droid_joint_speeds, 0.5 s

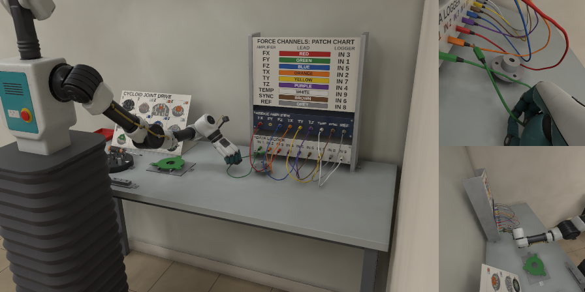R joints 36 12 45 -30 -80 114, 538 -473 18, 24 -10 -97, -36 -93 0, 0, tips 16 41 106, 19 50 108, 7 45 63, -10 42 56, -22 42 51. Torso joints 439. Base. Camera -932 -1103 736, 84 40 -36, 41 -91 -5

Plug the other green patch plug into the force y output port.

[-0.16, 0.02, 0.32, 0.07, 0.03, -0.31, 1.00, 0.000, 0.000, 0.000, 0.000, 0.000, 0.000, 0.000, 0.000, 0.000, 0.000, 0.000, 0.000, 0.000, 0.000, 0.000, 0.000, 0.000, 0.000, 0.000]
